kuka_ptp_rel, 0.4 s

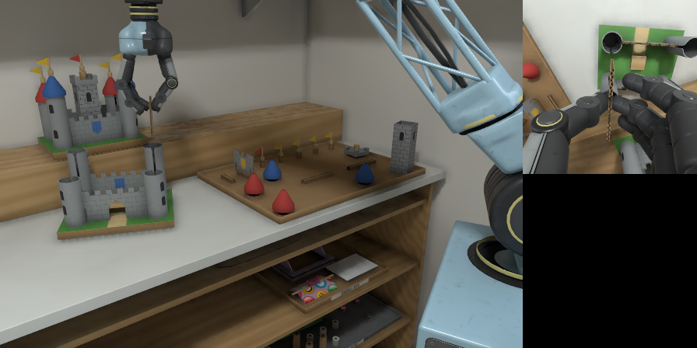R joints -8 33 -15 67 10 80 -49, 832 -9 273, 2 2 -100, 74 67 3, 0, tips 0 -12 176, 30 24 178, 0 11 175, -30 23 178. Torso joints 395. Camera 115 728 455, 47 -81 -34, -87 -50 -2

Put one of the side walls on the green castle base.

PTP_REL {A1 -0.42, A2 0.40, A3 0.36, A4 2.69, A5 -0.16, A6 -3.10, A7 0.36}
